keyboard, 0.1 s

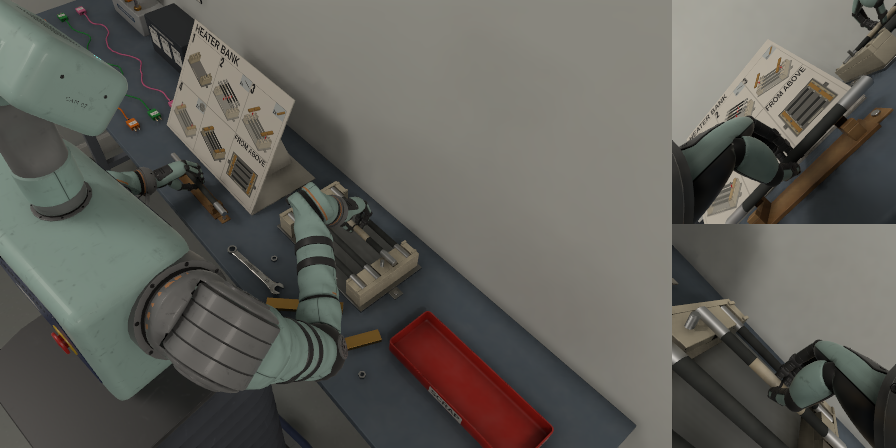R 28 952 786, 11 99 8, 77 -14 62, 9, tips 13 29 104, 17 50 106, 4 50 105. L -348 973 943, 45 82 36, -64 57 -51, 8, tips 13 -29 104, 19 -49 105, 4 -49 106. Base. Camera 1011, -1 77 64, 100 1 0

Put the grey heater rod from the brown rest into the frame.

R> d1 r12 s2 x9 L> d1 r7 s2 j1 x8
